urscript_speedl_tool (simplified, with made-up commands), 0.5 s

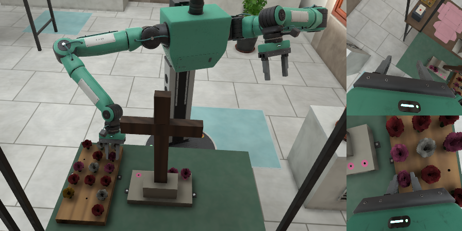R -239 981 847, -2 91 -42, -100 0 5, 33. L 409 542 888, 20 87 -46, -92 0 -39, 72. Base. Camera 1845, 3 65 76, 100 -4 0

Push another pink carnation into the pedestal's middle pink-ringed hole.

right: speedl(in_tool([0.069, -0.049, -0.118, 0.00, 0.00, 0.00]), a=5)
right: rq_move(197)
left: speedl(in_tool([0.000, 0.000, -0.001, 0.00, 0.00, 0.00]), a=5)
left: rq_move(89)
set_base([0.000, 0.000, 0.000])
